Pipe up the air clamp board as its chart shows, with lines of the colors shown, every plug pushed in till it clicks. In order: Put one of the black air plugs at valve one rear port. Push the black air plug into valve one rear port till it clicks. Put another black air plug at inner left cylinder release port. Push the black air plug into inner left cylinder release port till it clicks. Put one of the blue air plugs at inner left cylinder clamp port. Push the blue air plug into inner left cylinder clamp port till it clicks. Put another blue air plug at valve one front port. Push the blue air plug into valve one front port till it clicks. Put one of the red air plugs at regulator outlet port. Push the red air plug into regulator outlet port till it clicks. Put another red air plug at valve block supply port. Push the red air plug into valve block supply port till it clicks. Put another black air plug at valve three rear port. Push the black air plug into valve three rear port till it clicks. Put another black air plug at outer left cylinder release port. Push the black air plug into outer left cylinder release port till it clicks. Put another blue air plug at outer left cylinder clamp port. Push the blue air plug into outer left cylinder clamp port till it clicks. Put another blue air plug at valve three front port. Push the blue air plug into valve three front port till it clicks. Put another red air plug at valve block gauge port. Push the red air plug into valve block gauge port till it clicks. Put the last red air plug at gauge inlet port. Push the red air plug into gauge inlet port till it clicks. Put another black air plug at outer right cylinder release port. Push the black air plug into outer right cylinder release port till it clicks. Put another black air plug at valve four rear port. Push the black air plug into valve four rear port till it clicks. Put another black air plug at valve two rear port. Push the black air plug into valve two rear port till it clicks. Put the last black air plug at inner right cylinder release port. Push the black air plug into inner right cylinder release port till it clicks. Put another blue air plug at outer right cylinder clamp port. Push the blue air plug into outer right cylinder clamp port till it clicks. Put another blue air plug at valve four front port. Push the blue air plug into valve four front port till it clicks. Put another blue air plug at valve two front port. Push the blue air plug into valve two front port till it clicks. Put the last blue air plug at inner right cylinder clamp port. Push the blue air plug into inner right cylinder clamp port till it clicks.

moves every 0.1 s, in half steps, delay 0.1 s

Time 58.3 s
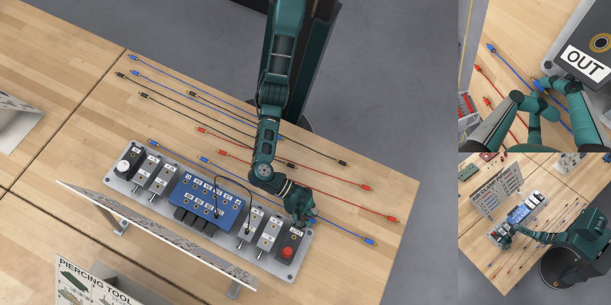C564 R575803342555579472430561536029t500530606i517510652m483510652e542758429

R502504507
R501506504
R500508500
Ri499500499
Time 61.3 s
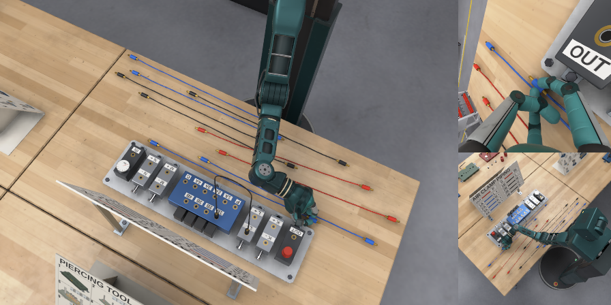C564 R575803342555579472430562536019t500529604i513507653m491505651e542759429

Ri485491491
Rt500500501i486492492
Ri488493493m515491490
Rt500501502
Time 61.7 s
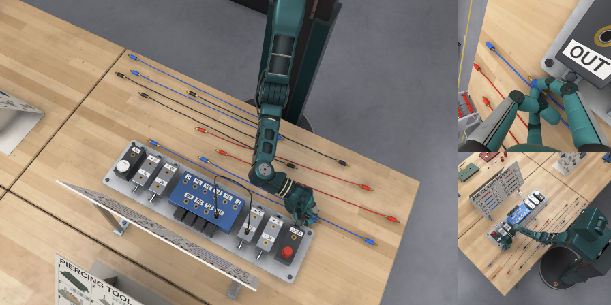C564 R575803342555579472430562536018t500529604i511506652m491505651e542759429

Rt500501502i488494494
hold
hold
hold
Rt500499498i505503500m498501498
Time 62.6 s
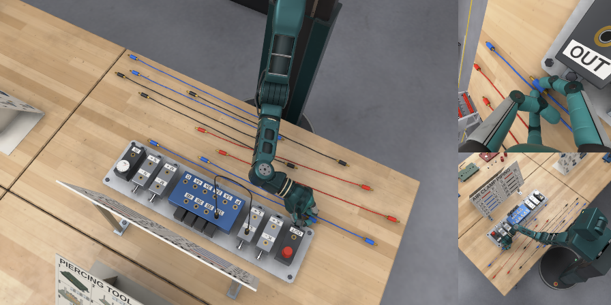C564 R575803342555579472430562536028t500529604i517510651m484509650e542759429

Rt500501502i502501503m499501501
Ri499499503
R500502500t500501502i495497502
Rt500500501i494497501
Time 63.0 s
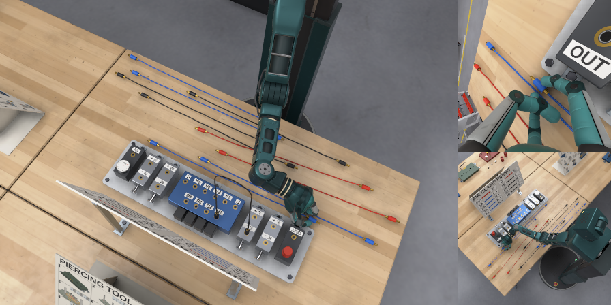C564 R575803343555579472430561535031t500529606i518510653m482511651e542759429

Ri494497499
Ri497498498
Ri502501498
Ri504502499m500500501
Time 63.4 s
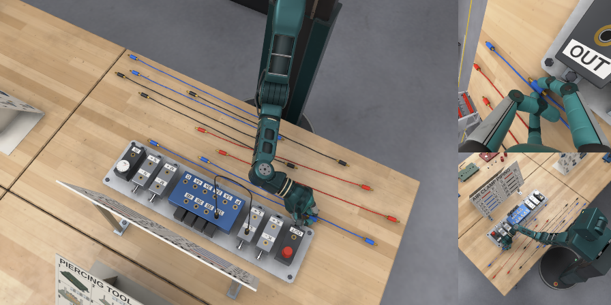C564 R575803343555579472430561536026t500529607i512507652m482510651e542759429

R496492501i504502500
R488478505i503502501m501500501
R482458512
R477440515
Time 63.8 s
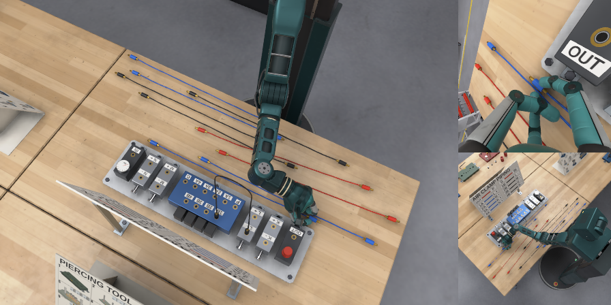C564 R574800343555579472430562536029t500529607i516509652m482510652e541760431

R492426514499498504500
R515418512498498508500
R515464504498500501500
R495542495497500489500
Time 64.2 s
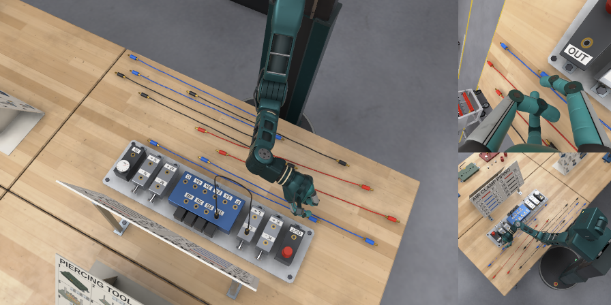C564 R573784346552580471427560534029t500529607i517510652m483510652e542761433

R477578492498500485500
R473562493497502487500
R481532495
R492512498
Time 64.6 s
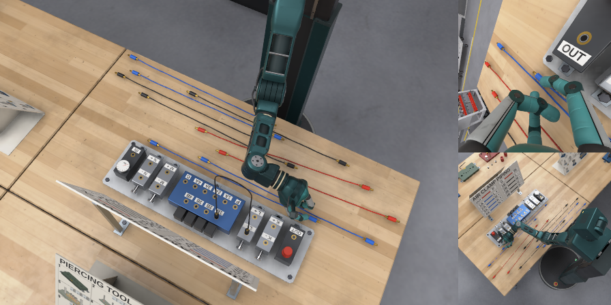C564 R570797344559574470434567534029t500529607i517510652m483510652e539760432

R500500500500500500500
R500500500
hold
hold
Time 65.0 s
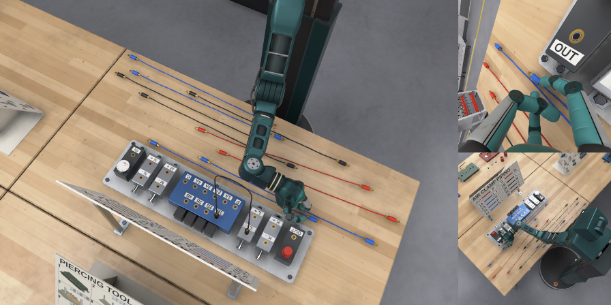C564 R569798344560574469434567534029t500529607i517510652m483510652e539760432

hold
hold
R509500498501500502500
R516500494503500505500
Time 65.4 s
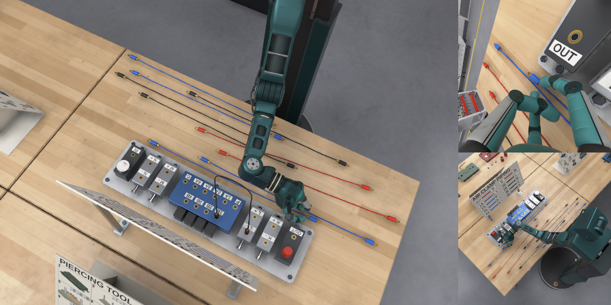C564 R569798344559574470434567534029t500529606i517510652m483510652e539760431

R525500490504500507500
R530506489504500509500
R523518492502500507500
R509530496
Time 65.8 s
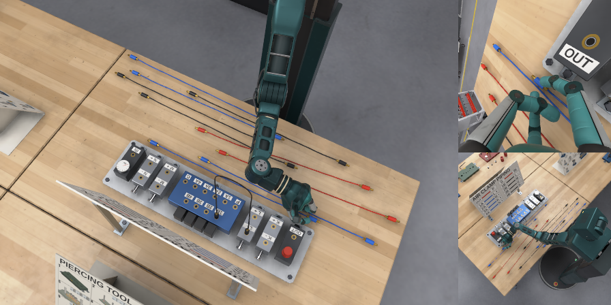C564 R574799342555578472430562535029t500529607i517510652m483510652e542759430

R500528500
R500520500
R500510500
R501508502502500501500i502501501
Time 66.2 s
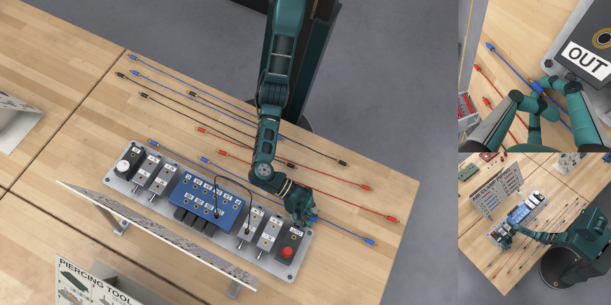C564 R575803342555578471430562535028t500529607i516509652m483510652e542758429

Ri503502502
Ri504502502
Ri505503502
Ri506503502
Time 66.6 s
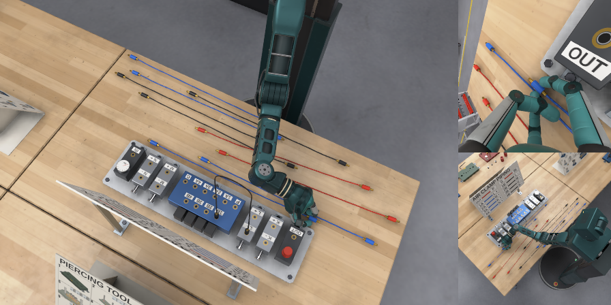C564 R575803342555579471430562535029t500529607i516509653m483510652e542759429

Ri504502501m508496501
Ri492496500m512493496
R500508500i487493495m513492495
Rm513493493
Rm515492491
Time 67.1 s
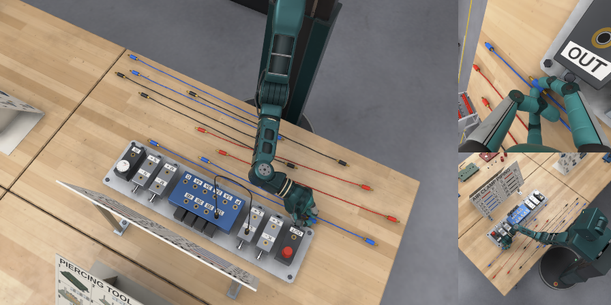C564 R575803342555579472430561536020t500529607i513507653m491505651e542758429

Rm515491490
hold
Rt500500498
Rt500500497
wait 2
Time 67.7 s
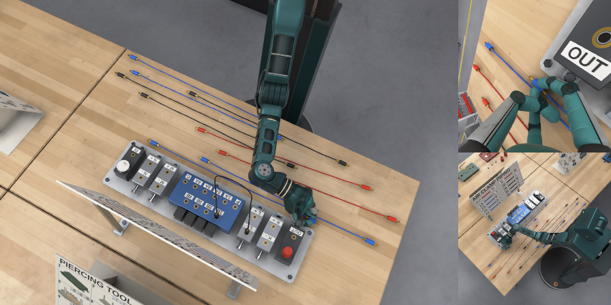C564 R575803342555579472430561536020t500529604i513507652m491505651e542758429

hold
R502502501
R502498501
R500496500
hold
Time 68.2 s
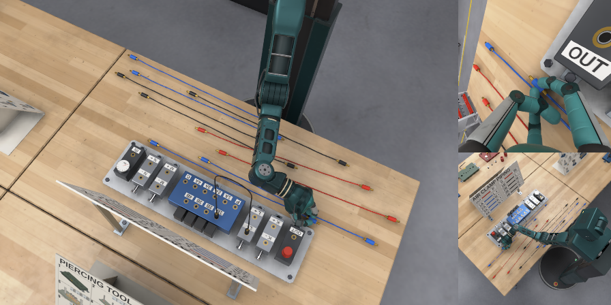C564 R575803342555579472430561536020t500529604i513508653m492505651e542759429

R500498500
hold
Rt500499499i490494497m510494494
Rt500499500i485491492m514492491
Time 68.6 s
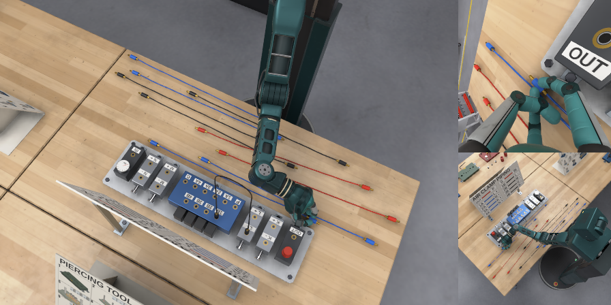C564 R575803342555579472430562536020t500529603i514508653m492505651e542759429

hold
Rt500500501
Ri486492492
Rt500501502m515491490
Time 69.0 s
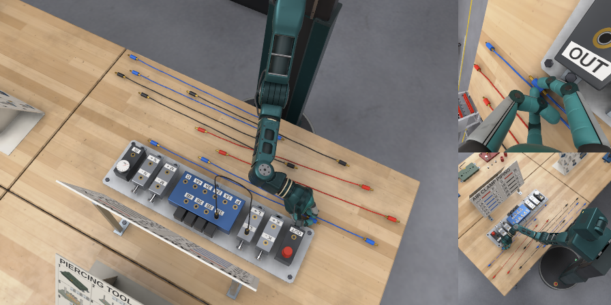C564 R575803342555579472430562536019t500529604i513507653m491505651e542759429

hold
hold
hold
hold
R498484501
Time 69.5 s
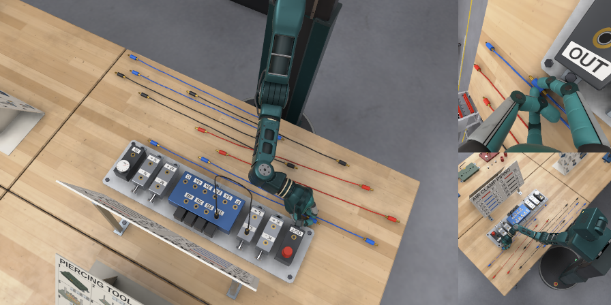C564 R575803342555579472430562536019t500529606i513507653m491505651e542759429

R493468504
R481448507499498504500
R470434511497496512500
R457422507490490528500
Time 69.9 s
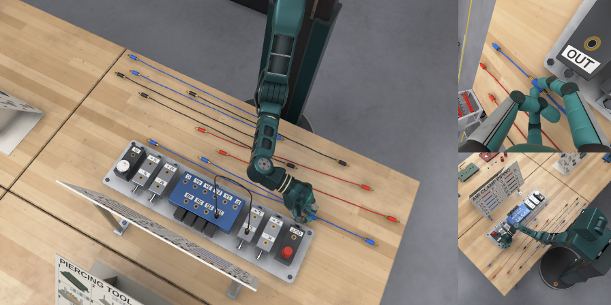C564 R571793343552581472427559534020t500530606i513507653m491505651e541759431

R446418500485482548500
R442426490484478560500
R447438483484478566500
R453450483484480566500
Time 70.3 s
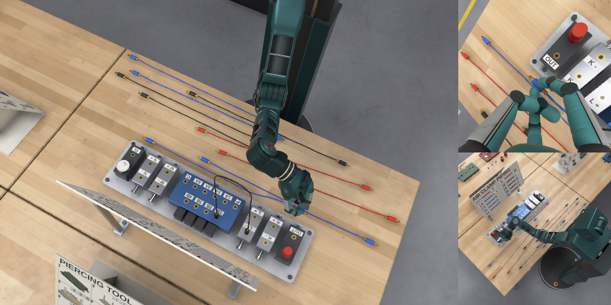C564 R559778342521592467406528517019t500529606i513507653m491505651e541755424

R455454483484480566500
R457460484486478567500
R456464486488478567500
R458470488490480568500
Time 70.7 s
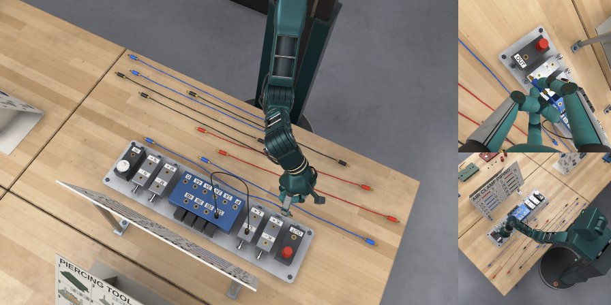C564 R548769338482588456402481501019t500530606i513507653m491505651e545751419

R457476490492478566500
R458486495495476565500
R458498501499474566500
R458522509507470564500
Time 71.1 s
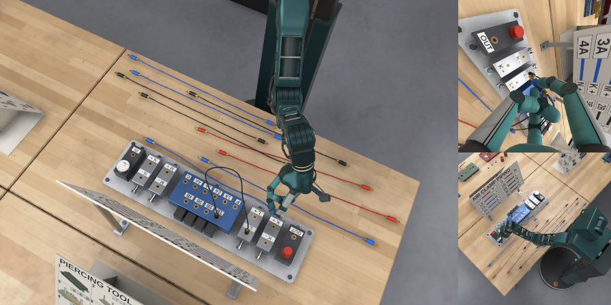C564 R538765337452570447423437487019t500530606i513507653m491505651e551752419

R460546518517468559500
R466574524527472545500
R476588527529478531500
R486574519521488516500
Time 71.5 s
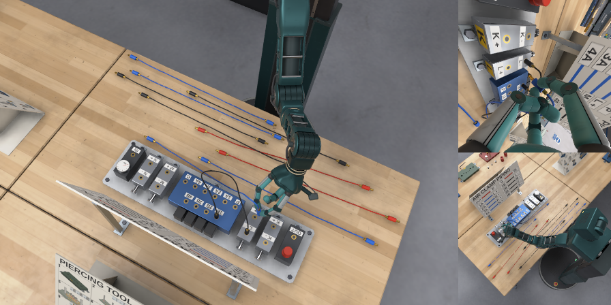C564 R530779341442561446453421461019t500529606i513507653m491505651e553757426

R495550509509496506500
R499524502
hold
R502500501501500498500
